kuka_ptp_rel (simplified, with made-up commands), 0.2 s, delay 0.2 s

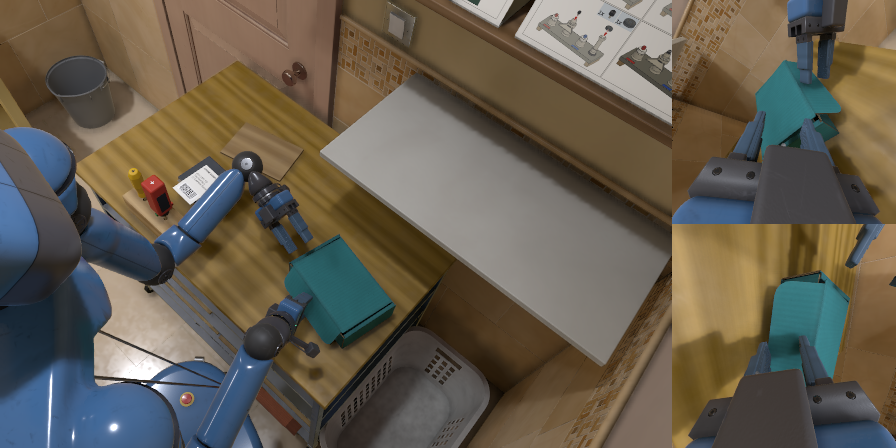R joints -34 -10 122 -1 -65 -89, 449 29 63, 61 39 -69, 58 37 72, 42. L joints 20 10 100 70 -106 -133, 505 156 134, 17 -90 -41, -58 24 -78, 52. Torso joints 675. Base. Camera 212 -401 1241, 31 43 -85, 87 -49 7

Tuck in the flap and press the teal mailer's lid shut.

R: PTP_REL {A1 -0.11, A2 -0.39, A3 0.14, A4 -0.05, A5 1.01, A6 0.03}
R: GRIP(42.1)
L: PTP_REL {A1 -2.43, A2 1.23, A3 -3.45, A4 -1.37, A5 3.82, A6 -0.98}
